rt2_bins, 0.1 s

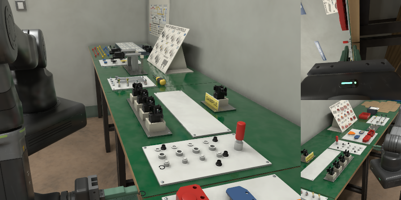R -19 -449 -4, 74 -67 0, 0 0 -100, 14. Base. Camera -393 -738 406, 79 50 -35, 54 -84 0

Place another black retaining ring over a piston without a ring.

0 129 127 128 128 128 128 222 128 128 128
